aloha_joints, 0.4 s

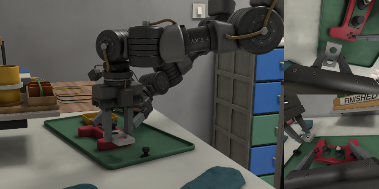R joints 6 -9 -18 55 -20 -3 164, 505 62 824, 66 63 -42, 69 -72 0, 110. L joints 17 0 -2 73 -39 -89 -24, 495 198 841, 0 0 -100, -91 -41 0, 42. Torso joints 945. Camera 546 1031 1108, -13 -97 -20, -99 13 0
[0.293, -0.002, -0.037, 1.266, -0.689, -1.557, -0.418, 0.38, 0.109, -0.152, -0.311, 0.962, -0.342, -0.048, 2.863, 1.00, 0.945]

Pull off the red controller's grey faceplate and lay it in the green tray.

[0.332, 0.064, -0.170, 1.078, -0.600, -1.365, -0.412, 0.27, 0.125, -0.156, -0.314, 0.906, -0.318, -0.074, 2.855, 1.00, 0.944]
